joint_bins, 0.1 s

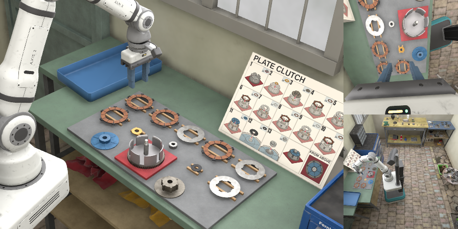R joints 16 18 111 0 51 90, 512 -126 225, 0 0 -100, -96 27 0, 48. Torso joints 515. Base. Camera -766 -903 1176, 72 37 -59, 48 -87 5

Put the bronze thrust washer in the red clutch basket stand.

128 129 129 128 126 128 112 121 128 128 128
